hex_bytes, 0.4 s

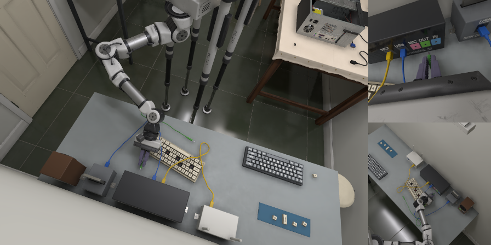R -101 894 237, -24 58 -78, -95 1 30, 8. Base. Camera 945, 9 89 45, 100 -10 0

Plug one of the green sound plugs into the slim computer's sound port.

8707C58767D97F0800FFF800800800
